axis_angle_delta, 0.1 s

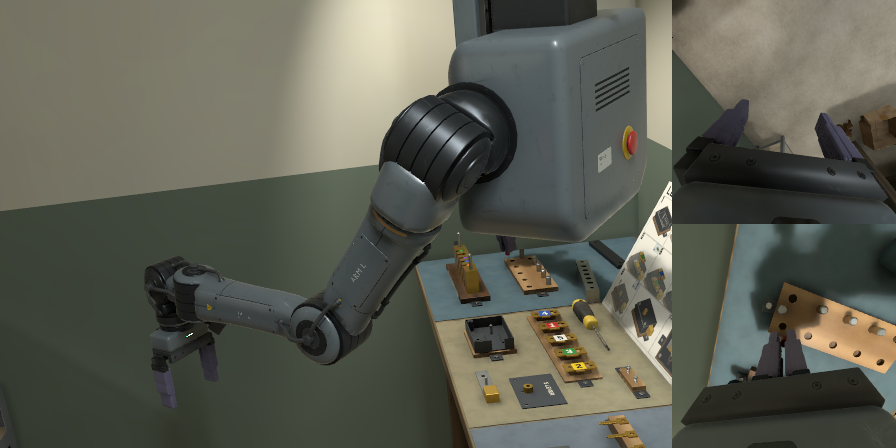R 431 -717 57, -7 -19 -98, -92 38 0, 10. L 609 221 94, 0 0 -100, 0 100 0, 94. Camera -462 1088 777, 60 -75 -29, -80 -59 -12

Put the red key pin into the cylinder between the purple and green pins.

right position: 0.9 3.6 2.2; rotation: 0.75 0.65 -0.14 0.2; gripper: 0.0
left position: 0.0 0.1 0.0; rotation: 0.32 -0.31 0.90 0.1
